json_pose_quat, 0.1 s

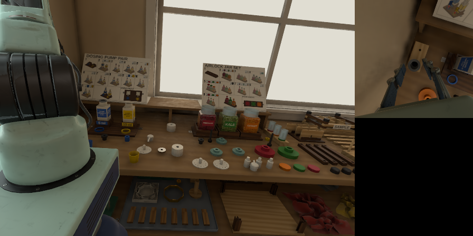R 612 347 1009, 24 16 -96, 57 -82 1, 57. Base. Camera -255 -218 1289, 94 -4 -35, -2 -100 8
{"arm": {"position": [0.612, 0.347, 1.009], "rotation": [0.041, -0.944, -0.294, -0.142], "gripper": 0.057}, "base": [0.000, 0.000, 0.000]}

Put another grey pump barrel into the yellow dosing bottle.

{"arm": {"gripper": 0.017}}
